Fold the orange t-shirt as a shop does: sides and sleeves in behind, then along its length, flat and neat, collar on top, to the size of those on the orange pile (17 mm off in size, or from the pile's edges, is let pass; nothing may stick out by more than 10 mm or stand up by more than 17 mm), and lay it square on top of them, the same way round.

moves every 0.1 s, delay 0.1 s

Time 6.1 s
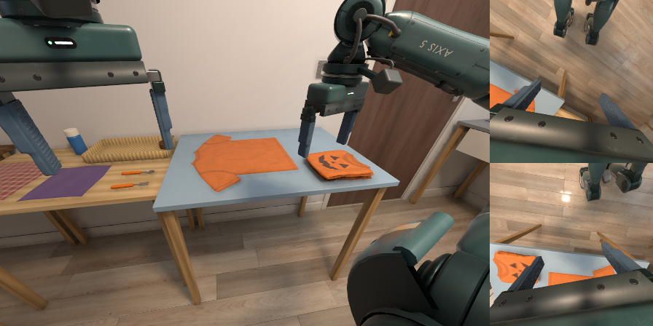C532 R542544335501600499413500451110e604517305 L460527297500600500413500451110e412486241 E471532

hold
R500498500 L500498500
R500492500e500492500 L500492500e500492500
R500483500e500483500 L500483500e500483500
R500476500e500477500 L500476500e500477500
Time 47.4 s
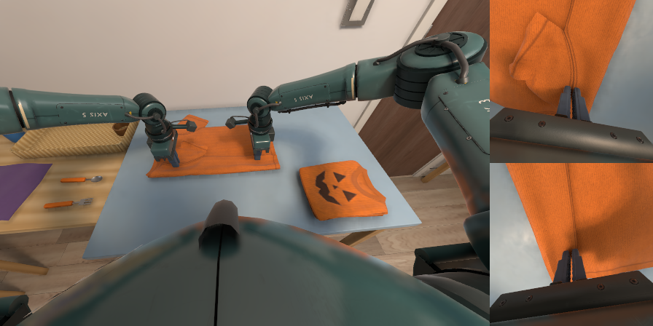C552 R509619349500600500490500599005e570531318 L441619342500600500510500400005e395533291 E494552

R500501497 L501500496
R501500495 L500500494
R501500494 L500500494
R501500495 L500500494
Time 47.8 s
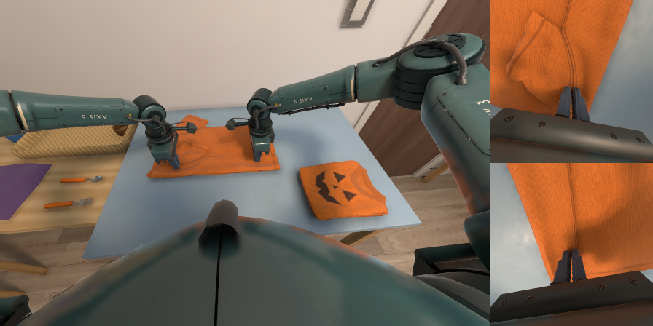C552 R510620348500600500490500599005e570532318 L441620341501600500510500400005e394533291 E494552

R500500496 L500500495
R500500497
hold
R500500500
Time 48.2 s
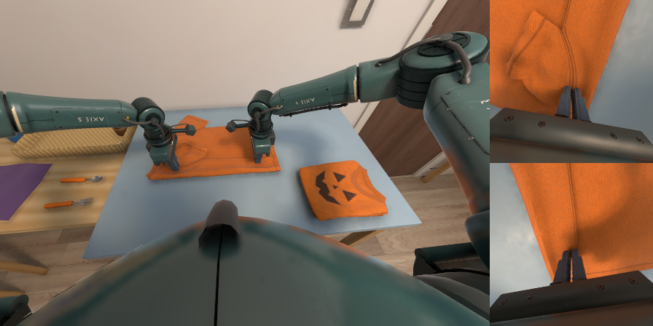C552 R510620346500600500490500599005e571531317 L441619339501600500510500400005e393533290 E494552

hold
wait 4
R500500498 L501500497
R500500497 L501500495
R500500496 L501500494500500501500
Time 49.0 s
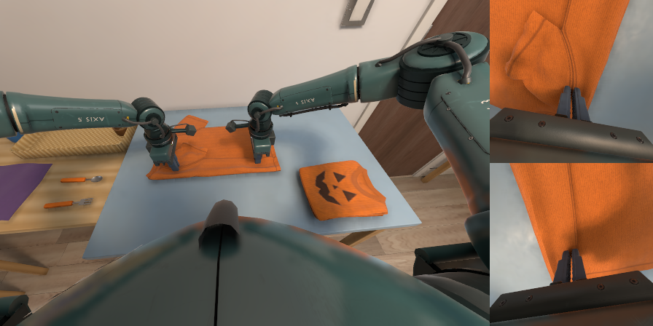C552 R510620345500600500490500599005e571531317 L442620338501600500510500400005e393533290 E494552

R501500495499501500500 L500500494
R501500495 L501500494
R500499496 L500499495
R500496498 L500497497
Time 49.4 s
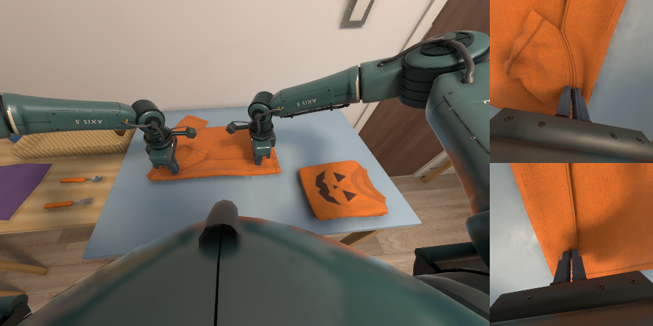C552 R510620343500600499491501600005e572531317 L442619336500600500510500400005e392532289 E494552

R500493499 L500494499e502493501
R500489501 L500489501e501491500
R501486501 L500485503
R501490501 L500490502
